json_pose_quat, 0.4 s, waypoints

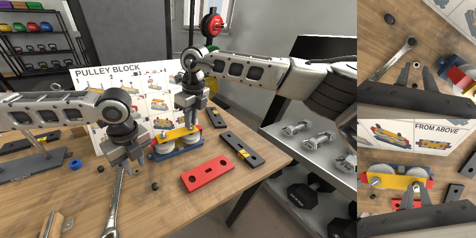R 490 -45 101, 0 0 -100, 69 -72 0, 16. L 363 129 36, 0 0 -100, 70 -72 0, 30. Base. Head 0 36. Camera 128 0 378, 81 0 -58, -1 -100 0
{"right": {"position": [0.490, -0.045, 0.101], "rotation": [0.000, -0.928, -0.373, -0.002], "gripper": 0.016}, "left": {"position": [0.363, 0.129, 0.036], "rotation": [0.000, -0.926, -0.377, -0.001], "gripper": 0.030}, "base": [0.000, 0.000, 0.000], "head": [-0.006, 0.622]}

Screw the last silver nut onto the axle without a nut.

{"right": {"position": [0.490, -0.045, 0.098], "rotation": [-0.001, -0.999, 0.042, -0.001], "gripper": 0.000}, "left": {"position": [0.363, 0.129, 0.013], "rotation": [0.000, -0.927, -0.375, -0.001], "gripper": 0.000}, "head": [-0.004, 0.621]}
